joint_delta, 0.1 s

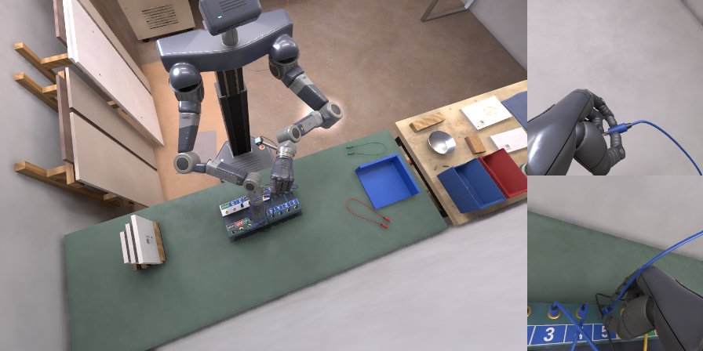R joints 21 61 -80 72 25 -69 82, 633 -72 975, 9 20 -98, 92 -39 0, 11, tips 15 28 124, 15 65 126, 6 43 74, -10 40 66, -21 39 60. L joints 20 76 -64 91 17 -39 54, 638 -57 1344, 68 -47 -57, -51 26 -82, 2, tips 17 -34 106, 18 -57 108, 7 -46 62, -10 -43 55, -22 -42 51. Torso joints 694. Base. Camera 821 -166 2131, -32 13 -94, 35 94 1

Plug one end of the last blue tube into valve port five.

R534513494541520489497503t500498500i500502500m500500500r500500500l501500500 L538489495541547480504499t501493497i502507496m500500500r500500500l501500500 T498 B500500500
